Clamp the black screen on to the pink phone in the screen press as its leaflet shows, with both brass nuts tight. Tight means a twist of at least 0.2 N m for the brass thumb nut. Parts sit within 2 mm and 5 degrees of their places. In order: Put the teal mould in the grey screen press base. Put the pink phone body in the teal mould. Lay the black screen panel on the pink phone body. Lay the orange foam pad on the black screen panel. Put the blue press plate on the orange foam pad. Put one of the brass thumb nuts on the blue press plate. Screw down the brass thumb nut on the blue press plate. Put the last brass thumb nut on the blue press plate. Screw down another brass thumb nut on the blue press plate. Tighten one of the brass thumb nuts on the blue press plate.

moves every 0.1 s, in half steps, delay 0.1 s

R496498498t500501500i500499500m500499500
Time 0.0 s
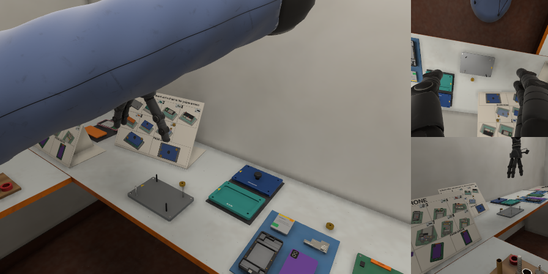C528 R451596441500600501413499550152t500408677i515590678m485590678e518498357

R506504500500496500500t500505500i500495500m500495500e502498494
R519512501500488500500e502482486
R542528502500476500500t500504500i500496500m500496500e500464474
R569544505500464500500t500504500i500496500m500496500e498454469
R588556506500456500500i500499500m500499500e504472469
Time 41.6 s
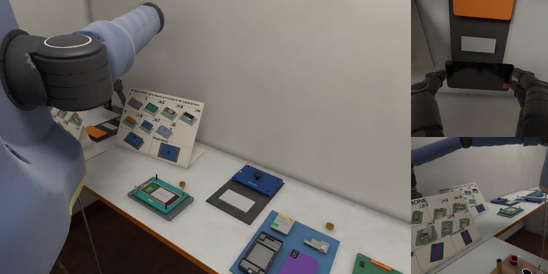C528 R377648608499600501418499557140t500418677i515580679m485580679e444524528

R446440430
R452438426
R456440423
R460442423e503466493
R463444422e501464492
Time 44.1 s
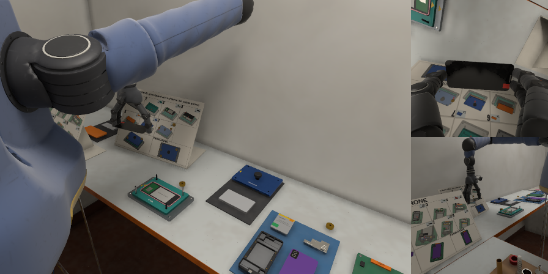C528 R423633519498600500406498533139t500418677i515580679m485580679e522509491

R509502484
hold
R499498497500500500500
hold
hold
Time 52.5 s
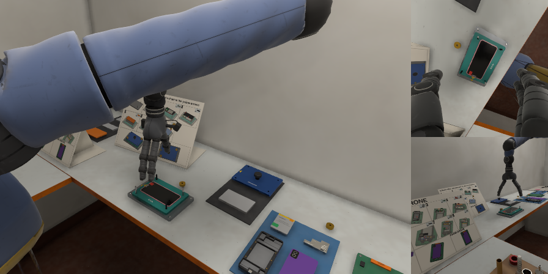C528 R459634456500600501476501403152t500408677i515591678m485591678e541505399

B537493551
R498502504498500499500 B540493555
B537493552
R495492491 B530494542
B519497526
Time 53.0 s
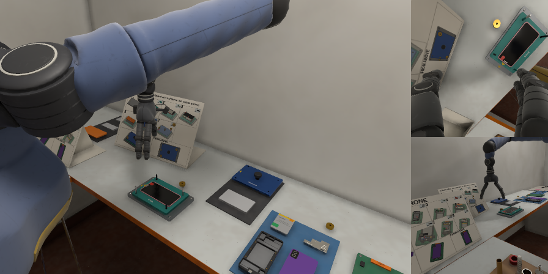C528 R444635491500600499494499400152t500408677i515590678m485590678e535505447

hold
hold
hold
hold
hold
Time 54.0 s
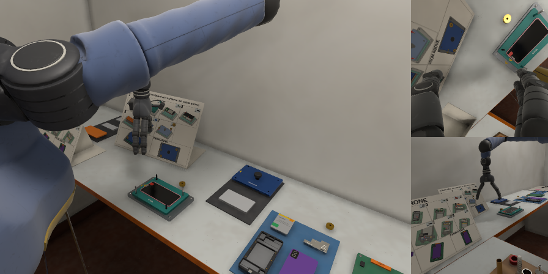C528 R441634495500600500498500400152t500408677i515590678m485590678e532505459

R457488552500464500500
R441484569500450500500
R432478582500442500500e431476558
R427476587502438501500e424474558
R427476587502436501500e423478555
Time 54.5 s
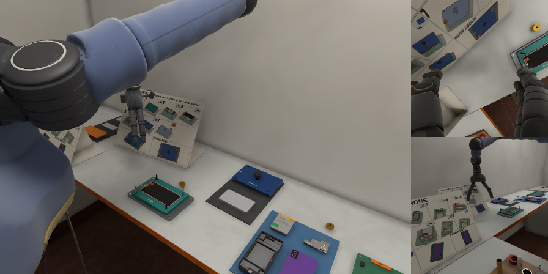C528 R427631512500600499538499408152t500408677i515590678m485590678e519501471

R428478585502438501500e422484552
R426480586502444501500e419486551
R423484583502452501500e415490549
R419490577502466501500e415500549
R413496570502482501500e413506549
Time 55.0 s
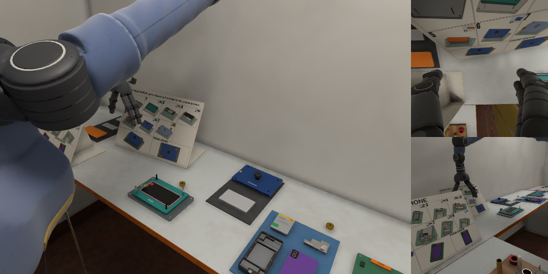C528 R408626535500600499579499438152t500408677i515590678m485590678e496495485

R410500567502494501500e409510547
R407502563
R407502563
R408502562
R410504562
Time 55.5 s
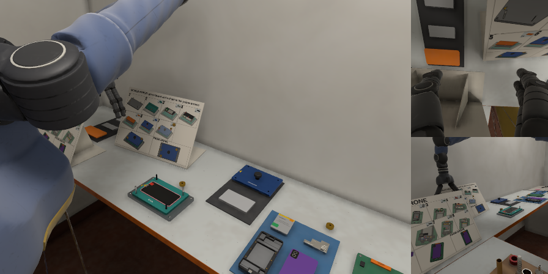C528 R384627553500600499582499442152t500408677i515590678m485590678e470498498

R410510560
R418524557
R427540552
R437564548503500499500e412556524
R448578541e417564522
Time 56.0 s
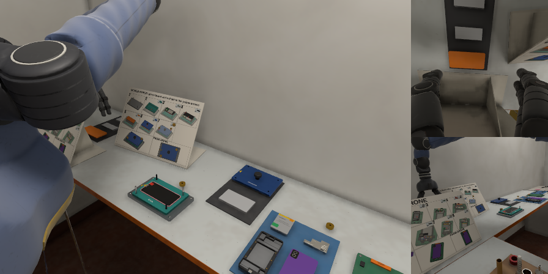C528 R362634569500600499582499442152t500408677i515590678m485590678e445506506

R459582531e430568519
R472578521
R484570508
R494560500
R500544496
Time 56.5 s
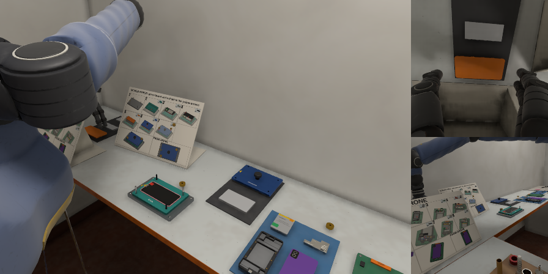C528 R354655576501600499582499442152t500408677i515590678m485590678e429521510

R502526496
R499512497
hold
hold
hold
R499506497
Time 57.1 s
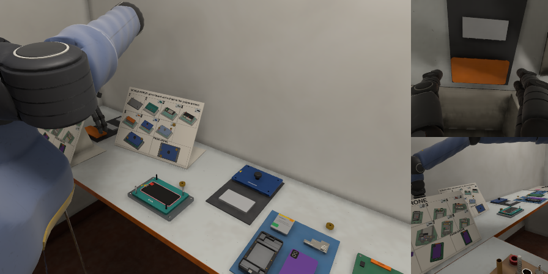C528 R354660576501600500582499442152t500408677i515590678m485590678e428525511

R499516497498500499500
R499528497
R496530498
R497526497
R497516497
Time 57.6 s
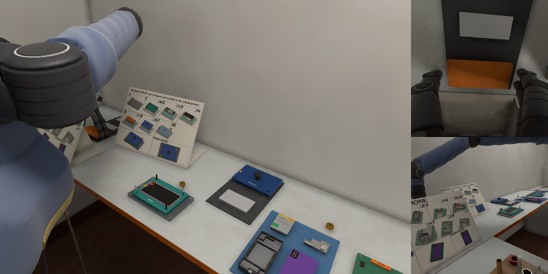C528 R354666576501600499582499442152t500408677i515590678m485590678e427529511

hold
R499498497
Rt500504500i500496500m500496500
Rt500505500i500495500m500495500
Rt500505500
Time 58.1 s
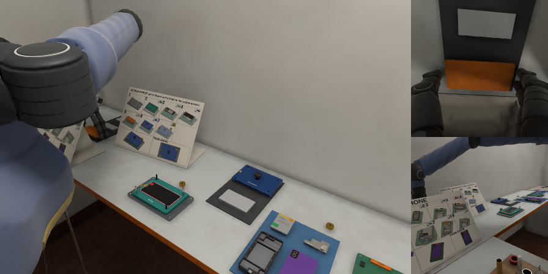C528 R354668576501600499582499442152t500410677i515588678m485588679e427531511

Rt500504500i500496500m500496500
Rt500504500i500496500m500496500
Ri500496500m500496500
Rt500503500i500496500m500496500
Rt500500501i500499500m500501500
Rt500504502i500498501m500498501
Rt500509503i500495502m500495502
Ri500494502m500493502
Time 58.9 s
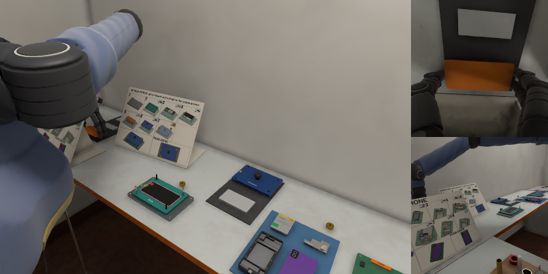C528 R354668576501600499582499442143t500416677i515582678m485582679e427531511

R499494497t500509502i500493502
R499486497
R499470497m500493501
R498458499
R498460499
R499470497
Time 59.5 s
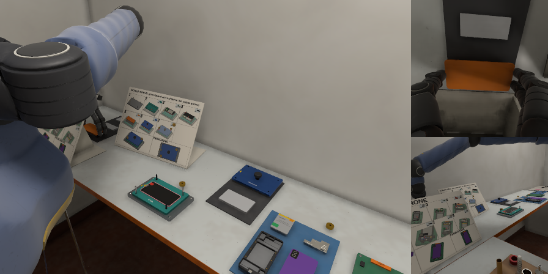C528 R354663576501600499582499442141t500417677i515581679m485581679e428527511

R499482497
hold
hold
hold
hold
R498482499
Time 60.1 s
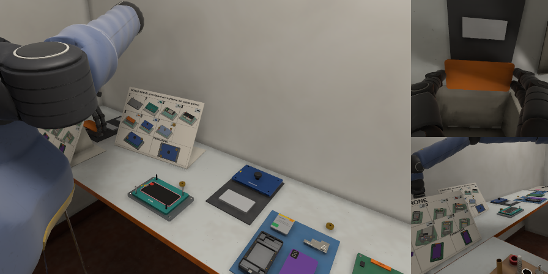C528 R354659576501600499582499442141t500417677i515581679m485581678e428525511

R501466498
R507440494
R513422488
R524410479
R535412467e545434484
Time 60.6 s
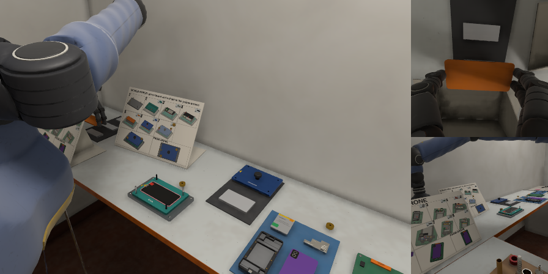C528 R356648575501600499582499442141t500417677i515581679m485581678e432517509

R546418461e555438482
R553428455
R564450449
R574468446
R584482444
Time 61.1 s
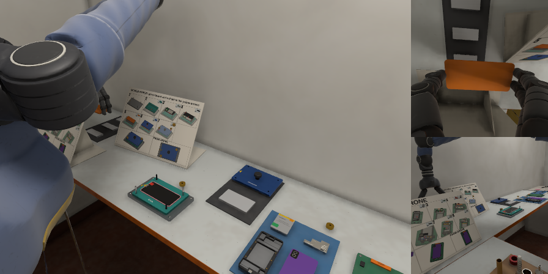C528 R369629564501600500582500442141t500417677i515581679m485581678e451501504

R584486442
R585490440
R584492437499498497500e585488468
R579498433499494497500e579488465
R571504428498490499500e575492466
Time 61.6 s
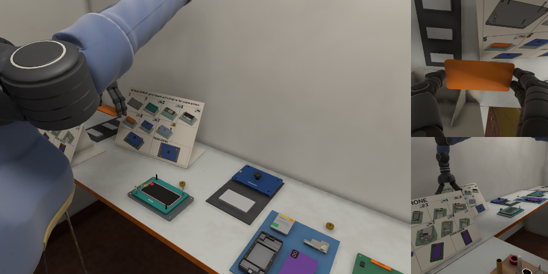C528 R392626549501600500582499443141t500417677i515581679m485581678e476496495

R559514418498484499500
R554518412498480499500
R551522408498478499500
R548522409498478499500
R545522411498478499500e554506468
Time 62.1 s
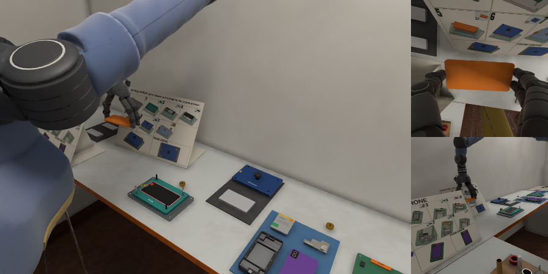C528 R409630528501600500590499456141t500417677i515581679m485581678e495495486

R541520417498480499500
R530514439498484499500
R519508460498490499500
R508502482
hold
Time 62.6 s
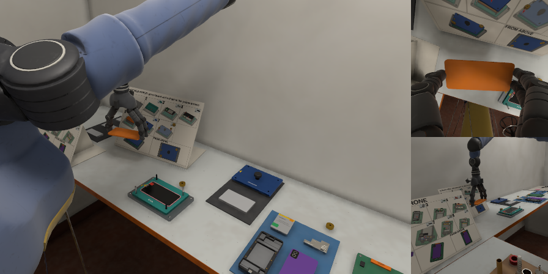C528 R418635509501600500596499471141t500417677i515581679m485581678e507497479

R497498497498500499500
hold
hold
B495500491
B484499475
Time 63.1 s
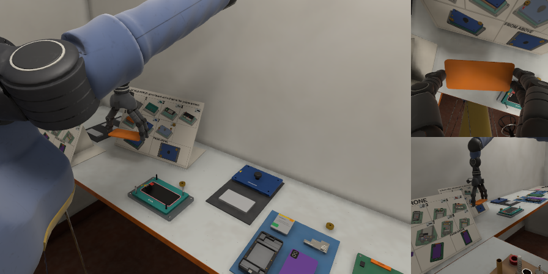C528 R419635509501600499596498471141t500417677i515581679m485581678e507497479

B474499459
B466499446
B460499437
B457499434
B458500435
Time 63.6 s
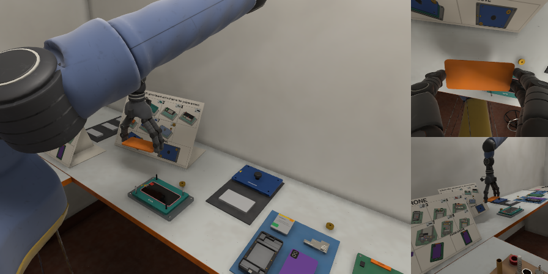C528 R441635484501600499590498456141t500417677i515581679m485581678e523496440

R496500505 B464500442
B472499455
B482499471
Rm500492502
hold
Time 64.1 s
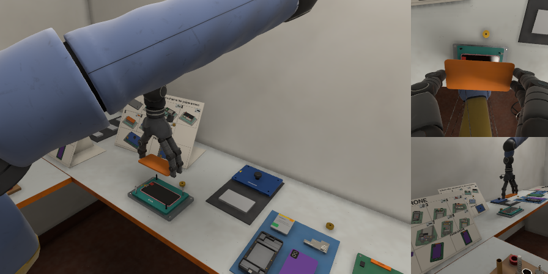C528 R461635452501600499580499441141t500417677i515581679m485581678e534497395

hold
hold
hold
R496510494 B500500500
R494532498500498500500
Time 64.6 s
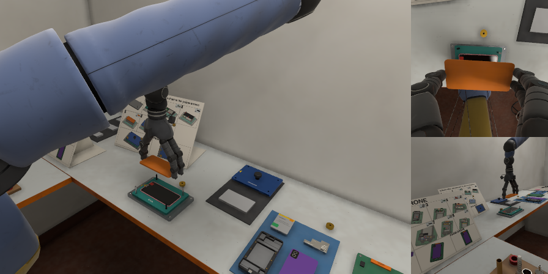C528 R462635452501600499580498440141t500417677i515581679m485581678e534497394

R494558500
R494574500502498501500
R493580497
R493574495503498499500e514586512
R495560496e515578506
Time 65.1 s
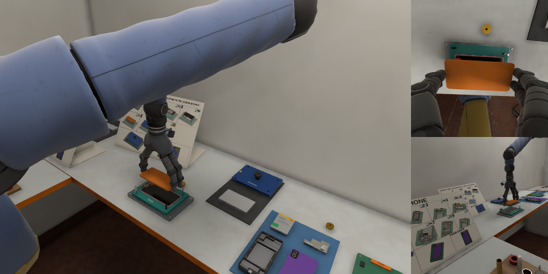C528 R461651452501600499581499441141t500417677i515581679m485581678e535508399

R499548497
R498530499
R496514498
R496504498
hold
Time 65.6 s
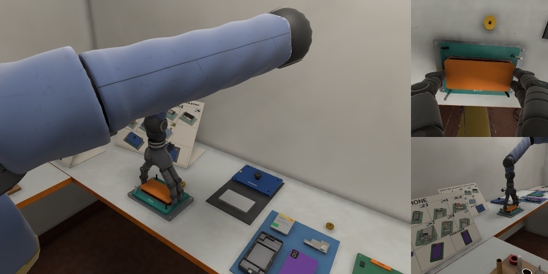C528 R461663452501600500581499442141t500417677i515581679m485581678e536520401

hold
hold
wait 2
R500496500
hold
hold
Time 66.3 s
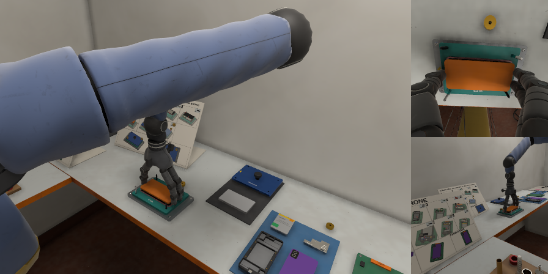C528 R461663452501600500581499442141t500417677i515581679m485581678e536521401

R497498501
hold
Rt500507501
hold
R496498498
R496500498
R498502499
R498504499500502500500
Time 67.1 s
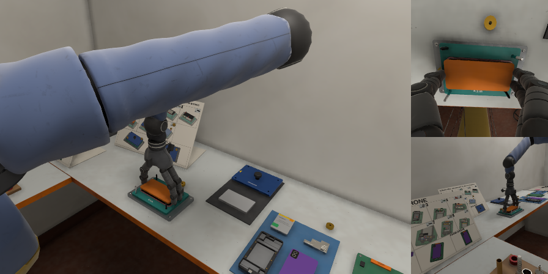C528 R461663452501600500581499442142t500416677i515581679m485580679e536521401

R498504499
R496502498t500506502i500496501m500494502
R496500498t500502501i500499501m500498501
Rt500499500i500501500m500501500
Rt500498500i500502500m500502500
Rt500497500i500503500m500503500
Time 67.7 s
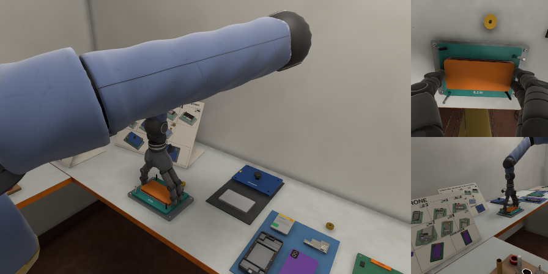C528 R461664452501600500581499441143t500415677i515582679m485581679e536522401

Rt500496500i500504500m500504500
R498498499t500495501i500506500m500506500
Rt500494500
Rt500495499i500503499
Rm500501500
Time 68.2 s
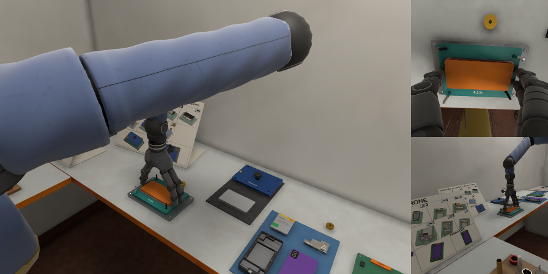C528 R461664452501600500581500441152t500409677i515589679m485589678e536522401

hold
Rt500501500
Rt500502501
hold
Rt500502501
Rt500505500i500495500m500496500
Rt500506500
Ri500495500m500496500
